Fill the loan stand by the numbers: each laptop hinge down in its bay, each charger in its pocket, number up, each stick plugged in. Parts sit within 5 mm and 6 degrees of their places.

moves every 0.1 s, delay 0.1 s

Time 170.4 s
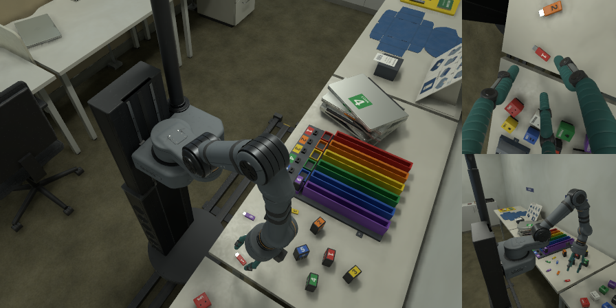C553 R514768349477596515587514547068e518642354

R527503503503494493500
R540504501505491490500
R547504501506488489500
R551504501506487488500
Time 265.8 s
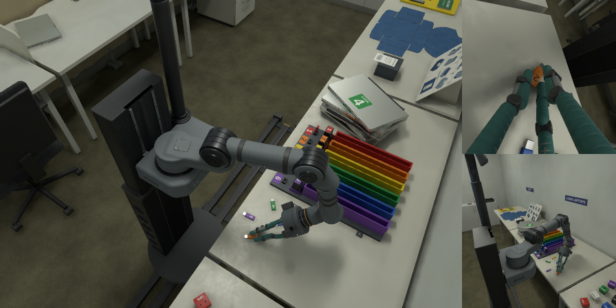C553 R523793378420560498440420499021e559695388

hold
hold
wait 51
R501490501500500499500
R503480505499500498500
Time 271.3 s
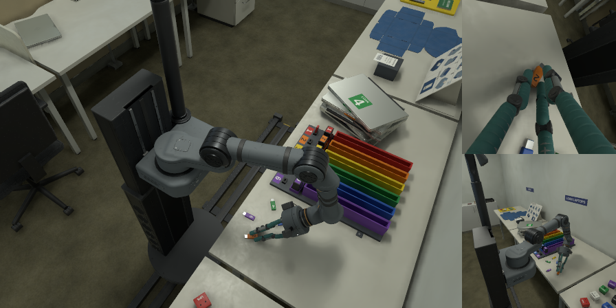C553 R523792378420560498440420499021e558693388

R508479517498502494500
R514482528497504490500
R520484537496505487500
R522485541496505485500
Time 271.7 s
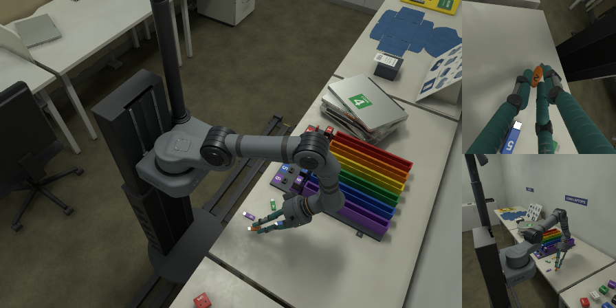C553 R528784386428570498430428505021e556677397

R524486544496505483500
R524487544496505483500e483464540
R524489543496505484500e482470540
R524491543496505484500e482474538
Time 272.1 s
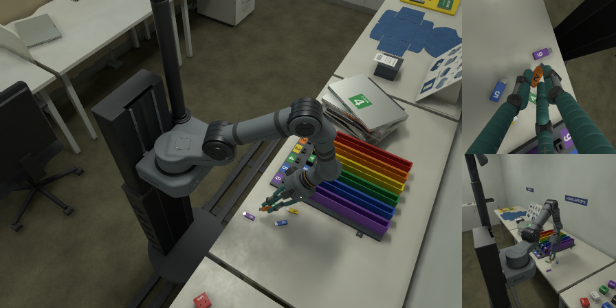C553 R539778405448585497415449514021e549661415

R524493543496505484500
R525495545496506483500
R525497545496506483500
R525499545496505483500
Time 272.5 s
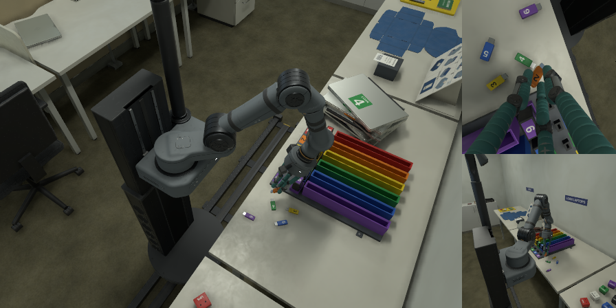C553 R551775427473596493407476526021e541653432

R526500545496505483500
R525500545496505483500
R525500544495505483500
R525500544495505483500
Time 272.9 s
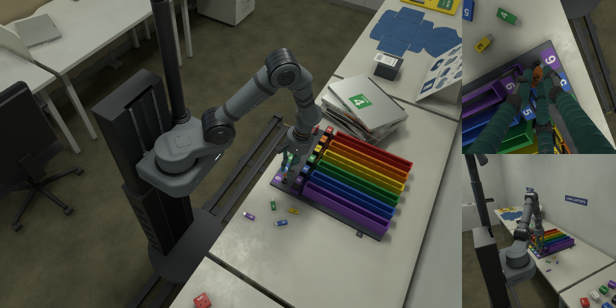C553 R560775444494599489405498533021e535651449

R526500545496505483500
R526500545496505483500
R526499545495506482500
R525498545495506482500
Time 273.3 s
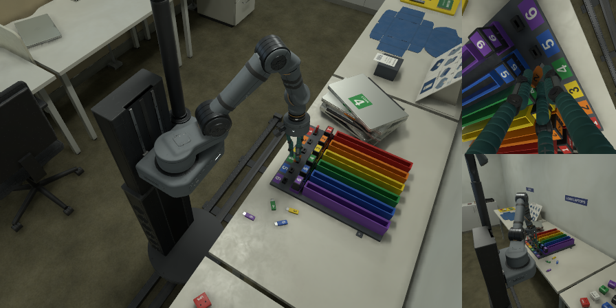C553 R572776463517597481411523539021e530654468

R526498545495505482500e483519547
R526499543495505482500
R525500542495505483500
R524502539495505484500
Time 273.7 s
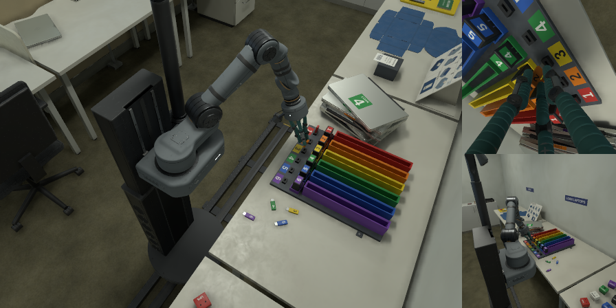C553 R582775483539588472423547543021e524664487

R518508527497504488500
R510512514498502492500
R505508505
hold
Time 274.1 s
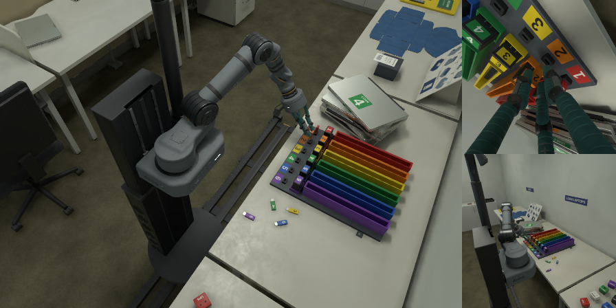C553 R588779494550580467433560543021e523673496

hold
R500500498
hold
hold
